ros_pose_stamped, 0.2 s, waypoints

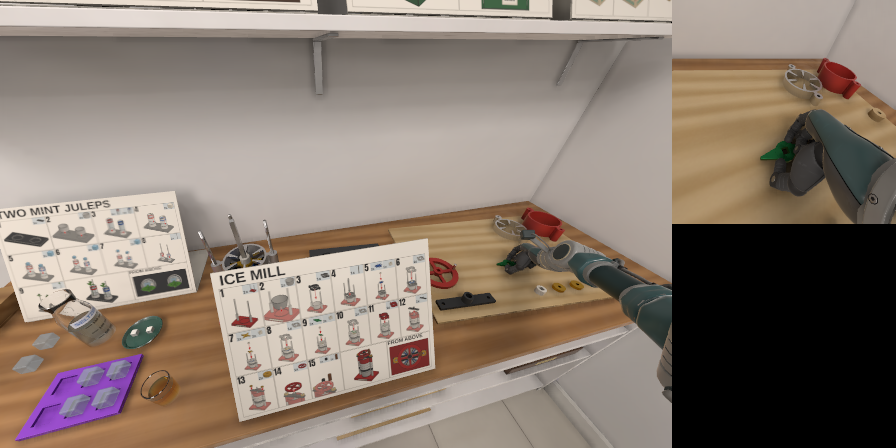R 678 -541 7, 22 29 -93, 84 -54 3, 16, tips 18 25 106, 18 67 108, 6 44 67, -9 40 59, -21 40 54. Base. Head 3 37. Camera 139 -1 571, 79 4 -61, 5 -100 0
pose: {position: {x: 0.6782, y: -0.5408, z: 0.0068}, orientation: {x: -0.860, y: -0.475, z: -0.169, w: 0.076}}
gripper: {position: 0.0156}
thumb: {thumb_x: 0.0178, thumb_y: 0.0250, thumb_z: 0.1063}
index: {index_x: 0.0176, index_y: 0.0673, index_z: 0.1078}
middle: {middle_x: 0.0061, middle_y: 0.0438, middle_z: 0.0671}
ring: {ring_x: -0.0095, ring_y: 0.0402, ring_z: 0.0594}
little: {little_x: -0.0209, little_y: 0.0396, little_z: 0.0536}
base: {forward: 0.0000, left: 0.0000, turn_left: 0.000}
head: {pan: 0.049, tilt: 0.650}

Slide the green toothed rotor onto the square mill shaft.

pose: {position: {x: 0.6786, y: -0.5406, z: 0.0044}, orientation: {x: -0.860, y: -0.475, z: -0.169, w: 0.075}}
gripper: {position: 0.0009}
thumb: {thumb_x: 0.0174, thumb_y: 0.0279, thumb_z: 0.1058}
index: {index_x: 0.0184, index_y: 0.0621, index_z: 0.1062}
middle: {middle_x: 0.0061, middle_y: 0.0438, middle_z: 0.0641}
ring: {ring_x: -0.0095, ring_y: 0.0403, ring_z: 0.0580}
little: {little_x: -0.0209, little_y: 0.0406, little_z: 0.0516}
head: {pan: 0.048, tilt: 0.650}
